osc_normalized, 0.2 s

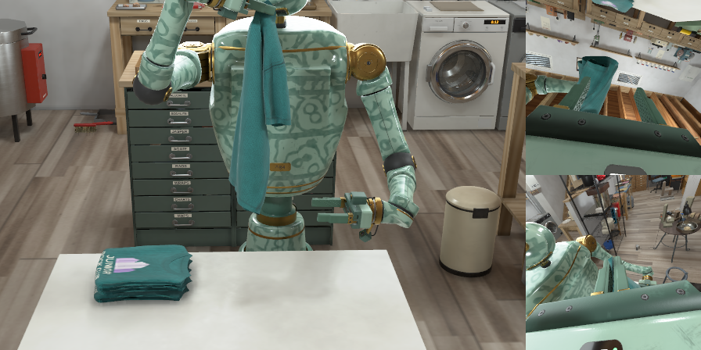R 369 -46 1489, -36 87 -33, 93 38 -1, 4. L 429 81 1006, 7 -100 6, 100 7 -2, 75. Base. Camera 2116 -125 1803, -92 4 -38, 4 100 1

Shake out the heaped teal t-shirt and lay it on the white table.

[-0.018, 0.006, 0.051, 0.000, 0.000, 0.000, 0.94, -0.007, -0.098, 0.015, -0.100, -0.010, -0.010, -0.29, 0.000, 0.000, 0.000]
